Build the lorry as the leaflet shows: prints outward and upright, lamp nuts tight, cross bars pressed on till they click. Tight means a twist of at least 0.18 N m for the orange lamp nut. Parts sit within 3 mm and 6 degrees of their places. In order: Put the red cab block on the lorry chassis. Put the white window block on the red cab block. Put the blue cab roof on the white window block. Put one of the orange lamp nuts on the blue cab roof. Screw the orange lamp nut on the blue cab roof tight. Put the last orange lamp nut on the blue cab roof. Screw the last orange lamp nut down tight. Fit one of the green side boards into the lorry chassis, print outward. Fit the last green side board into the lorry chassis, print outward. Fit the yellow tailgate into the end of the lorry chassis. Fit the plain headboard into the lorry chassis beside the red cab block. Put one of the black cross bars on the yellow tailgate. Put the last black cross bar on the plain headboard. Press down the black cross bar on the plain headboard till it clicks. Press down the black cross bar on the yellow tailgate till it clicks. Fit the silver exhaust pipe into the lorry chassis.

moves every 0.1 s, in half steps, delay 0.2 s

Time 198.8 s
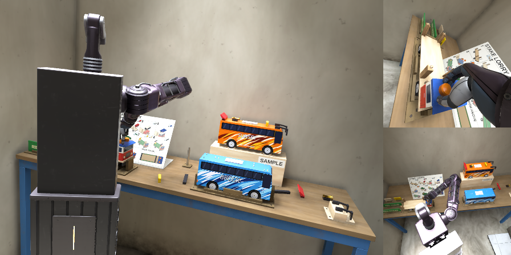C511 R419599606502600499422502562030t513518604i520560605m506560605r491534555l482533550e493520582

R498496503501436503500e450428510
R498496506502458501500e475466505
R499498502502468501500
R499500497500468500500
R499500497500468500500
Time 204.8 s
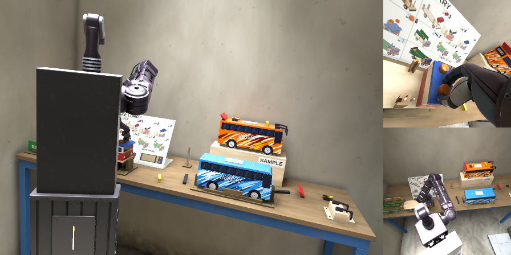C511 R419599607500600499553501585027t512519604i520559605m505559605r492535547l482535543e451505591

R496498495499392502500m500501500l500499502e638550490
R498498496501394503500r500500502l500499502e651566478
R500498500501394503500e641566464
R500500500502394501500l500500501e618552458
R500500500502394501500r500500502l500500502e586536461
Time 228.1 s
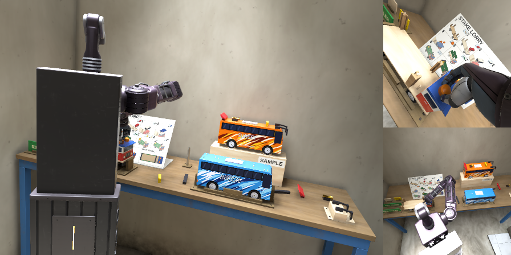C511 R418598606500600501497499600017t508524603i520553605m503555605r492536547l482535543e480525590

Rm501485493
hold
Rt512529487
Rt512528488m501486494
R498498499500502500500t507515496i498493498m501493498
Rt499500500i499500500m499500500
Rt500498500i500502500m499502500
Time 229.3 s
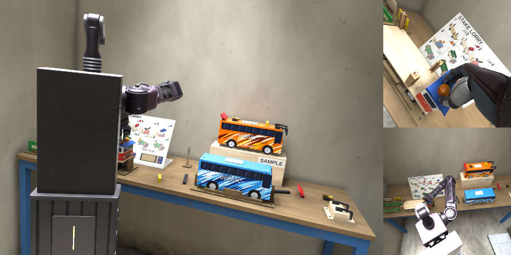C511 R418598606500600501498499600030t510518604i521560605m504561605r492535548l481535544e480525590

Rr500500502l501498503
Rm501500500r500501503l500499502
Rl500500501
Rr500501503l500500501
Rr500500502l500500501
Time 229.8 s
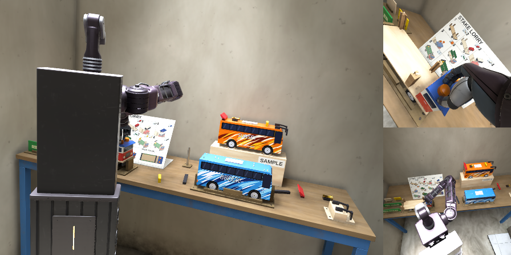C511 R418598606500600501498499600030t512518604i520560605m505560605r492534554l482533548e480525590

R499498497500496500500
R499498497500478500500r500499501l500500501
R499498497500456500500
R501500498500444500500e540486479
R499500497500442500500e544494476
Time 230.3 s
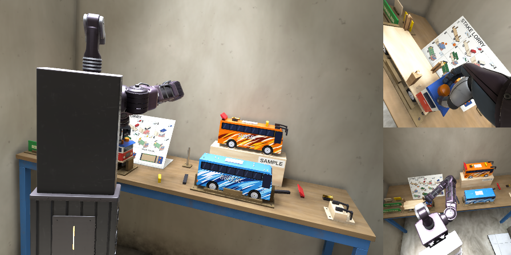C511 R418598606500600501483500599030t512518604i520560605m505560605r492534555l482533550e483525588

R498498499500442500500e545504475
R498498499500446500500t501505501i500495500m500495500
R498498499499464502500t501509501e527502484
Rt500504500m500495500
R498500499t500502500i500495500m500499500
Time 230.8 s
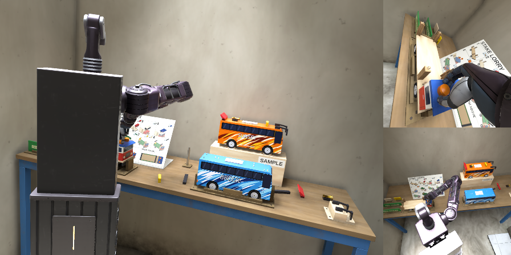C511 R418598606500600500441500581023t513522605i520557605m505557606r492534556l482533550e493524583

Rt500508498i499497499m500496498
Rt502523492i498491497m499489495r500500498l501500498
Rt504535484i498485494m499483492
Rt505537482i498483494m499482492r500500497
Rt505535482i498483494l500500498
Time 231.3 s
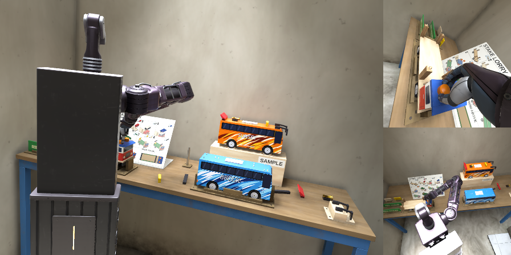C511 R418598606500600500441500581018t513525604i520554605m505556605r492534554l482533548e493524583

Rm499482492r500500498
Ri497484494r500500498l500500498
R498498499501508498500t503528488i498488496m500485494r500500498l501501498
R498498499501516498500t502523491i498490497m501487495r500500498
R498498499498528499500t503525489i498489496m501486494r500500498l500501498
R498498499498536499500t503523491i498490497m499487495r500500498
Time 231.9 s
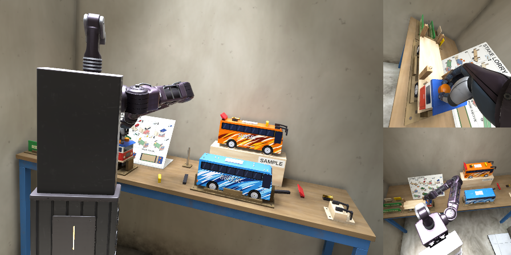C511 R418598606500600501445499584017t513525604i520554605m505556605r492534551l483534545e493525583

R498498499500540500500m499487495r500501498l500500498
R499498497501540498500t506526489i498489496m499485494l500501499
R499498497500540500500t508529488i498489496m499483493l500501499
R499498497498540499500t510528488r499501499e466504516
R501498498498534499500
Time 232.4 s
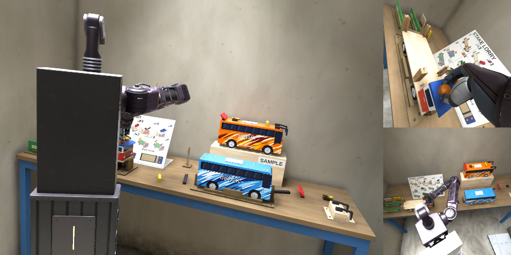C511 R418598606500600500471500596017t507525604i520552605m507557605r492534548l482535543e487528586

R501498498499524497500t512528488e473492511
R501498498501514498500
Rt514528488r500501499
hold
hold
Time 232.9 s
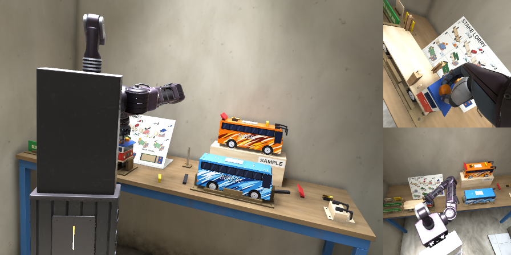C511 R418598607500600501492499600017t507525604i521552604m505557605r491535547l482535543e483528589

Rt515527488
hold
hold
hold
Rt508514496i498495498m499491497
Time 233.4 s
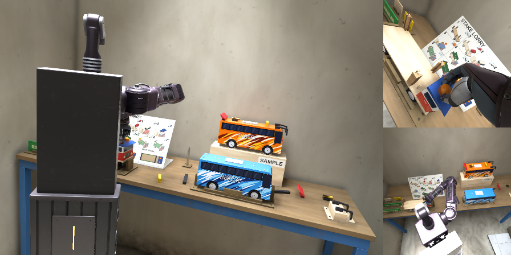C511 R418598607500600501492499600018t508525604i521553604m505557605r491536547l482535543e483528588

Rt499500500i500499500m500499500
Rt500498500i500502500m500502500
Rt500496500i500504500m501504500
Rt502494500i500507500m500506500r500500501l500500501
Rt504494500i499507500m500504499r500497503l500500503
Rt504496500i498504500m500500499r500498505l500499503
Rt503499501i498501501m500498500r500499503l501498505
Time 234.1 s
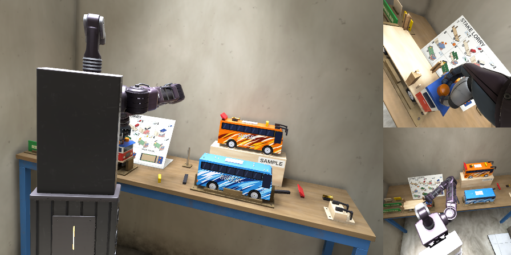C511 R419598607500600500493500600030t509518604i522559605m505563606r491535548l482535544e483528588

Rt501501500r500500502
Rt501501500r500501503l500499502
Rl500500501
Rr500501503l500500501
Rr500500502
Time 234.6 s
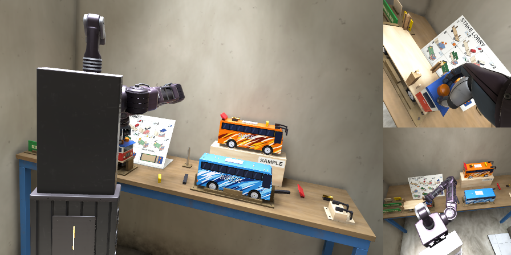C511 R418598607501600500493500600030t512518604i520560606m505561606r492534553l482533548e483528589

R499498497
R499488497l500500501e498484499
R498476499e498468499
R497462498e492452497
R497454498e499442494
R498462499e497450493
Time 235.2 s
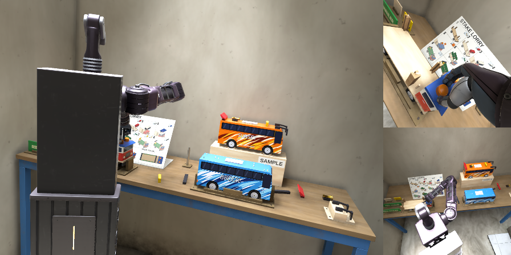C511 R418594606500600500492500600030t513518604i520560606m505561606r492534555l482533550e482522588

R498472499e494462494
hold
R498494499
hold
hold
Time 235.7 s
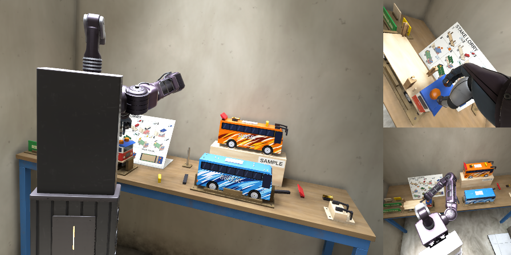C511 R418588606500600500492500600030t513518604i520560606m505561606r492534555l482533550e481514587

hold
R499512497500480500500
R499526497499460502500
R499534497499448502500e546534485
R498532499500446500500e544540484
R498532499500446500500e545542482
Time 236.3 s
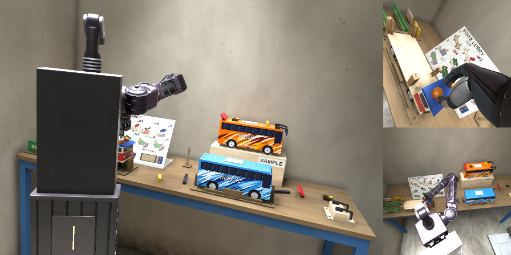C511 R418592606500600500471500596030t513518604i520560606m505561606r492534555l482533550e486518585

R498530499499450502500t500504501i500494500m500494500e538534482
R498518499501468503500e522518488
Rt500505500i500494500m500494500
R497500498500498500500t500506500i500495500m500495500
Rt500509497i500495498m500496498
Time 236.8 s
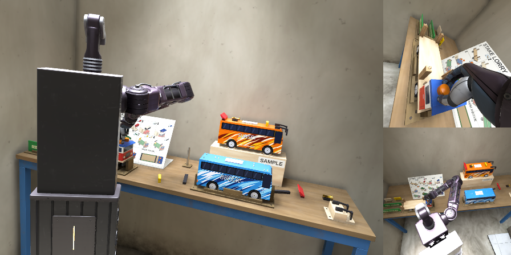C511 R418598607499600500441500581022t513521605i520555606m505556606r492534555l482533550e493524582

Rt502525491i498488495m499488494r500500498l501500498
Rt505537481i497482492m499482490
R499498497i497482493r500500498
Rt505538479i497480492m499481490r500500498l500500498
R498496499501508498500m499480490r500500498
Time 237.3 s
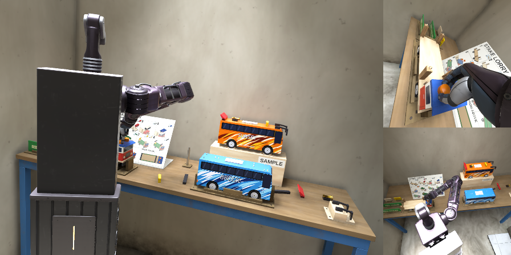C511 R418599606500600499441500581017t513524604i520553605m505555605r492534553l482533548e493524583

R498498499501518498500t504536481i498480492m501481491r500500498l500500498
R498498499500530500500t505533483i499481492m503482491r500500498l501500498
R498498499500538500500t505531485i499483493m499484492r500500498
R498498499500542500500t504527489i498487496m498486494r500500498l500501498
R501498498499542497500t507523491i499489496m502487494r500500498l500500498e473504516
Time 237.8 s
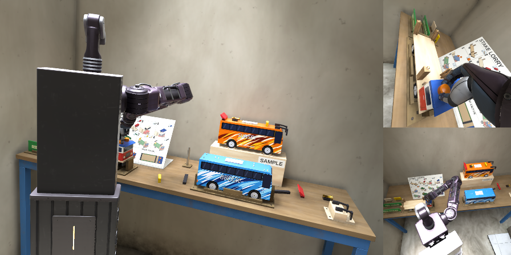C511 R418598606499600500460500591017t508525604i519552605m503556605r492534550l483533545e491527584

R501498498499542497500t509522492i498491497r500501498l500500498
R498498499501542498500t509520493i498492497m499488495l500501499e463496519
R501498498500536500500t511519494m499486495r500501499l500501499e461486515
R501498498500528500500t512521493i498492497m498485494r500501499e465476513
Rt513524491i498491497m498483493
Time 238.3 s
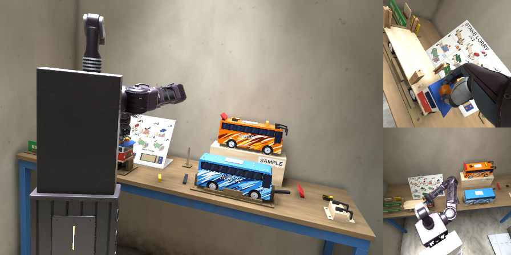C511 R418598607500600500489500599017t506525603i520551604m507557605r492535548l482535543e483527588

Rt514525490
R502498497498502499500t515526489i498491497m498482492
Rr499501499
Rt515526489
Rt516526489
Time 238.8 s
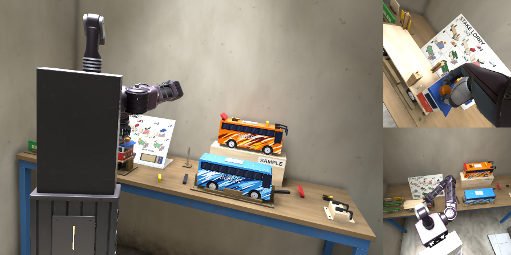C511 R418598607500600500495500600017t507525604i520550604m505557605r492536547l482535543e481525589

hold
hold
Rt508513496i498495498m501491497
Rt499500500i500499500m501500500
Rt500498500i500502500m500502500
Rt500496500i500504500m499504500
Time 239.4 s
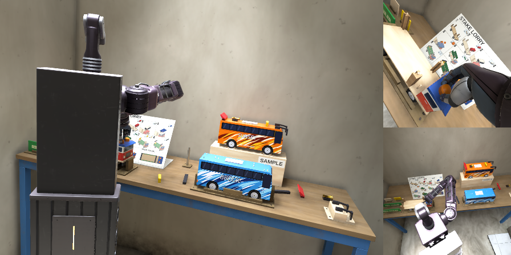C511 R418598607500600500495500600018t508524604i521551605m505557606r491536547l482535543e481525589

Rt502494500i500508500m499505500r500500501l500500501
Rt504495500i499509500m500504500r501497503l501498502
Rt504497501m501500500r500499504l500498504
Ri498502500r500498504l500499503
Rr500500505l500500502
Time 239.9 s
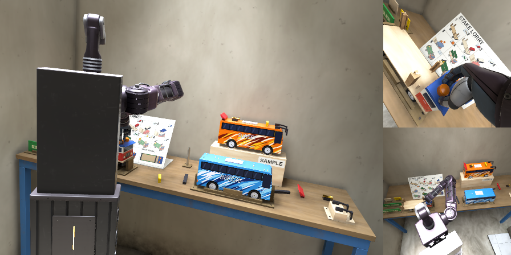C511 R419598607500600499496500600032t511517604i521562605m504562606r492534550l482533546e481525589

Rt501501500l500501503
Rr500500503
hold
Rm501500500r500500501
R498498499
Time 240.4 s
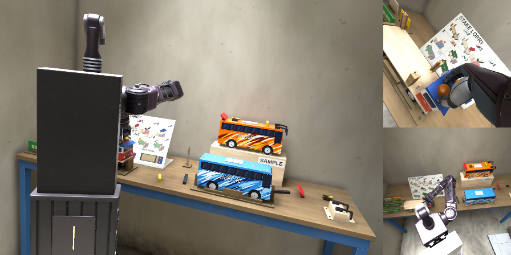C511 R418598607500600499496501600030t513518605i520561605m505561606r492534555l482534549e481525589

R498488499e498484499
R498476499e492470497
R498462496e492452494
R498454496e498454492
R498460499
R498474499
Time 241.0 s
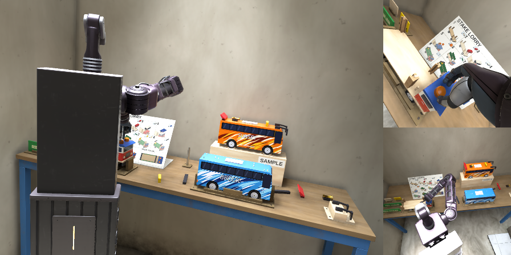C511 R418591606500600500496500600030t513518604i520561605m506561606r492534555l482534549e480517588

R498488499
R498494499
hold
hold
hold
R495496497500492500500t500504499i500499500m500498499l501499501
